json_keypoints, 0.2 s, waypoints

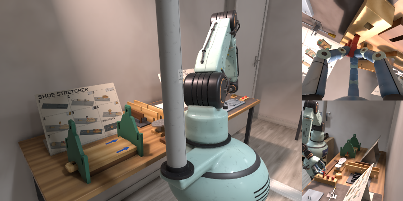R 286 -451 89, 68 2 -73, -1 100 2, 6, tips 0 -15 146, 5 7 143, -5 7 143. Base. Camera -367 546 510, 72 -63 -30, -66 -75 -1
{"arm": {"points": [203.7, -453.4, 176.6, 286.0, -464.1, 88.9, 285.7, -438.3, 89.3], "thumb": [0.0, -14.6, 146.0], "index": [5.4, 7.4, 142.7], "middle": [-5.2, 7.4, 143.1]}, "base": [0.0, 0.0, 0.000]}

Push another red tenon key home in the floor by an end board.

{"arm": {"points": [205.1, -453.4, 195.2, 287.4, -468.3, 107.5, 287.0, -433.6, 108.1], "thumb": [0.0, 10.3, 131.0], "index": [-14.9, -8.8, 125.7], "middle": [16.0, -9.6, 124.8]}}
